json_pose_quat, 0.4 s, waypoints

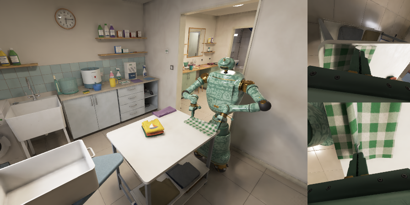R 438 -109 858, 2 3 -100, 99 11 2, 2. L 447 193 854, 52 -1 -85, 85 0 52, 2. Base. Camera 1649 730 1637, -56 -72 -40, -78 62 -2
{"right": {"position": [0.438, -0.109, 0.858], "rotation": [0.002, -0.666, -0.746, -0.017], "gripper": 0.002}, "left": {"position": [0.447, 0.193, 0.854], "rotation": [0.195, 0.681, 0.680, 0.189], "gripper": 0.002}, "base": [0.000, 0.000, 0.000]}

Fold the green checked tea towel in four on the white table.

{"right": {"position": [0.418, -0.108, 0.843], "rotation": [-0.002, -0.643, -0.766, 0.000], "gripper": 0.000}, "left": {"position": [0.427, 0.194, 0.838], "rotation": [0.194, 0.682, 0.681, 0.185]}}
